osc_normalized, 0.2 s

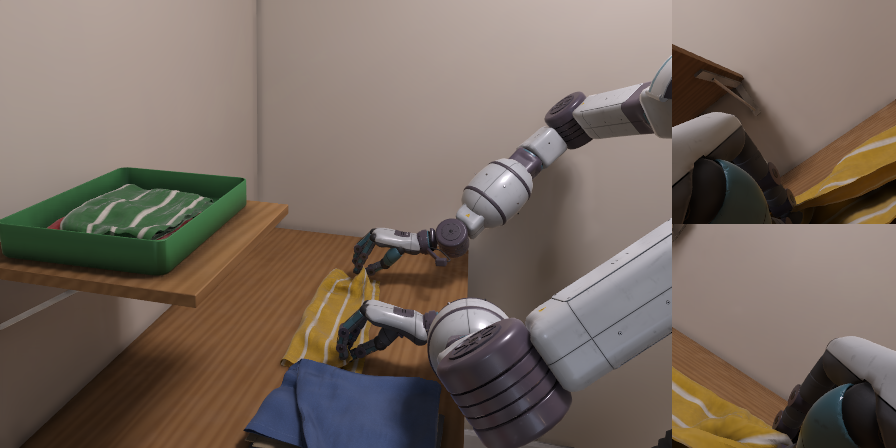R 702 -429 46, 62 3 -78, 78 4 62, 0, tips 20 45 154, 30 64 155, 6 64 155. L 653 -38 38, 64 9 -76, -76 -4 -65, 0, tips 21 -47 154, 31 -62 155, 6 -61 154. Base. Camera 468 974 669, 20 -92 -33, -97 -23 4

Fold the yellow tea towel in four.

[0.001, 0.003, -0.001, 0.000, 0.000, 0.014, 1.00, 0.000, 0.000, 0.000, 0.000, 0.000, 0.000, 0.000, 0.000, 0.000, -0.025, 0.010, -0.001, 0.000, 0.000, 0.000, 1.00, 0.000, 0.000, 0.000, 0.000, 0.000, 0.000, 0.000, 0.000, 0.000, 0.000, 0.000, 0.000]
